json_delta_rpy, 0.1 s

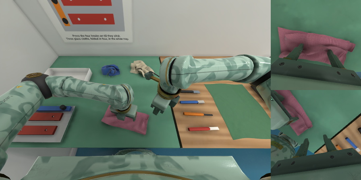R 334 -103 922, 0 1 -100, 82 -57 -1, 50. L 326 50 820, -1 0 -100, -28 -96 0, 83. Base. Head 0 55. Camera 168 0 1292, 57 0 -82, 0 -100 0

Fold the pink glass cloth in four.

{"left": {"position": {"x": -0.6, "y": -0.5, "z": -1.7}}}
